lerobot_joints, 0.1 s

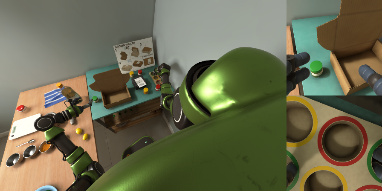R joints 40 24 65 29 -58 113, 573 -594 823, 6 -23 -97, -97 -24 0, 94, tips 0 -56 146, 12 56 147, -12 55 147. L joints 9 5 113 71 -102 46, 575 108 1052, 68 -54 -50, -62 -79 0, 65, tips 0 42 145, 12 -41 147, -12 -41 147. Torso joints 665. Base. Camera 88 -40 1654, 41 -29 -87, -58 -81 0
{"right_j1.pos": 39.6, "right_j2.pos": 24.3, "right_j3.pos": 65.5, "right_j4.pos": 29.0, "right_j5.pos": -57.9, "right_j6.pos": 112.7, "right_grip.pos": 75, "right_thumb_x.pos": 0.0, "right_thumb_y.pos": -55.5, "right_thumb_z.pos": 145.6, "right_index_x.pos": 11.5, "right_index_y.pos": 55.8, "right_index_z.pos": 146.6, "right_middle_x.pos": -11.5, "right_middle_y.pos": 55.4, "right_middle_z.pos": 146.6, "left_j1.pos": 9.3, "left_j2.pos": 4.8, "left_j3.pos": 113.3, "left_j4.pos": 70.6, "left_j5.pos": -101.7, "left_j6.pos": 46.1, "left_grip.pos": 52, "left_thumb_x.pos": 0.0, "left_thumb_y.pos": 41.9, "left_thumb_z.pos": 145.3, "left_index_x.pos": 11.5, "left_index_y.pos": -40.5, "left_index_z.pos": 146.6, "left_middle_x.pos": -11.5, "left_middle_y.pos": -40.5, "left_middle_z.pos": 146.6, "t1.pos": 665.3, "forward.pos": 0.0, "left.pos": 0.0, "turn_left.pos": 0.0}

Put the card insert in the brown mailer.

{"right_j1.pos": 39.7, "right_j2.pos": 23.8, "right_j3.pos": 68.6, "right_j4.pos": 28.5, "right_j5.pos": -60.1, "right_j6.pos": 114.0, "right_grip.pos": 63, "right_thumb_x.pos": 0.0, "right_thumb_y.pos": -43.2, "right_thumb_z.pos": 147.0, "right_index_x.pos": 11.5, "right_index_y.pos": 44.2, "right_index_z.pos": 147.0, "right_middle_x.pos": -11.5, "right_middle_y.pos": 45.0, "right_middle_z.pos": 147.0, "left_j1.pos": 9.3, "left_j2.pos": 4.8, "left_j3.pos": 113.3, "left_j4.pos": 70.6, "left_j5.pos": -101.7, "left_j6.pos": 46.1, "left_grip.pos": 52, "left_thumb_x.pos": 0.0, "left_thumb_y.pos": 42.6, "left_thumb_z.pos": 145.2, "left_index_x.pos": 11.5, "left_index_y.pos": -41.7, "left_index_z.pos": 146.5, "left_middle_x.pos": -11.5, "left_middle_y.pos": -41.7, "left_middle_z.pos": 146.5, "t1.pos": 665.3, "forward.pos": 0.0, "left.pos": 0.0, "turn_left.pos": 0.0}
